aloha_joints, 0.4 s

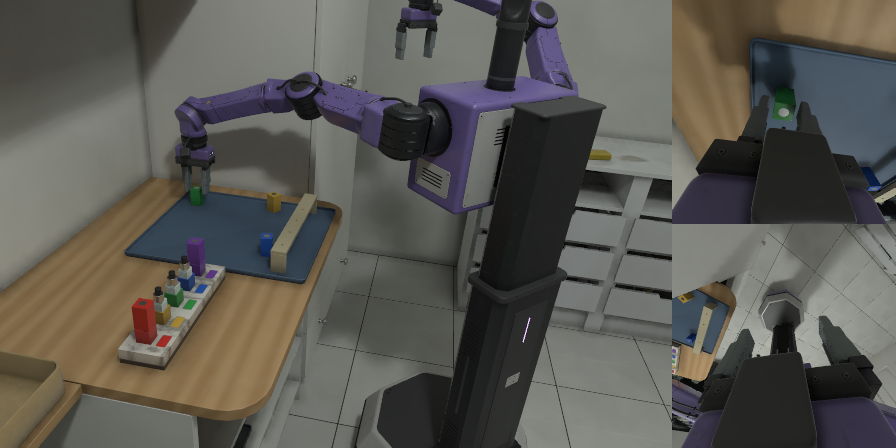R joints 132 29 80 85 78 132 -171, 464 -103 418, 0 0 -100, 0 -100 0, 94. L joints 95 8 -53 42 81 -84 -64, 608 506 55, 0 0 -100, -72 -70 0, 42. Torso joints 736. Base. Camera -779 986 704, 73 -51 -46, -54 -84 6
[1.666, 0.135, -0.933, 0.736, 1.415, -1.458, -1.118, 0.44, 2.306, 0.499, 1.403, 1.477, 1.361, 2.295, -2.976, 1.00, 0.736, 0.000, 0.000, 0.000]

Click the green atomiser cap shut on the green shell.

[1.652, 0.140, -0.928, 0.721, 1.412, -1.452, -1.114, 0.20, 2.306, 0.499, 1.403, 1.477, 1.361, 2.295, -2.977, 1.00, 0.736, 0.000, 0.000, 0.000]
